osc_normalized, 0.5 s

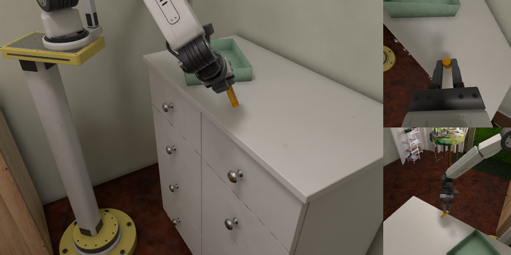R 596 -84 89, 18 74 -65, 89 16 43, 17. Camera 708 -773 441, -23 79 -57, 96 27 -2

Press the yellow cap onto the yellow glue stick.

[-0.021, -0.016, -0.018, -0.236, -0.343, 0.407, 0.99]
